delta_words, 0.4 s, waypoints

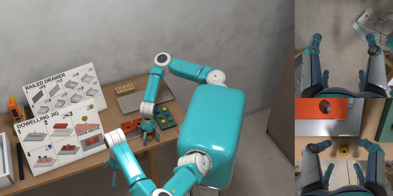R -63 1517 1233, 0 100 0, 91 0 -41, 81, tips 0 -47 123, 48 0 123, 0 47 123, -48 0 123. L -166 1213 795, 0 100 0, 32 0 95, 126, tips 0 73 123, 73 0 123, 0 -73 123, -73 0 123. Base. Camera 1560, -3 70 71, 100 5 0

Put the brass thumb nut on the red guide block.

R right 1 down 15 cw 1 close 24t500511500i484500500m500485500r515500500 L up 1 B500500500
